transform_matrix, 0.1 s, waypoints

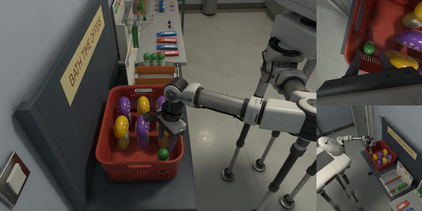R 728 67 182, 17 5 -98, 25 -97 -1, 53. Base. Camera 908 552 839, -22 -70 -68, -95 33 -2
matrix: 0.953 0.252 0.168 0.728 0.247 -0.968 0.049 0.067 0.175 -0.005 -0.985 0.182; gripper: 0.053
base: 0.000 0.000 0.000

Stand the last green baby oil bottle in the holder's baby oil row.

matrix: 0.954 0.251 0.167 0.728 0.246 -0.968 0.050 0.066 0.174 -0.006 -0.985 0.182
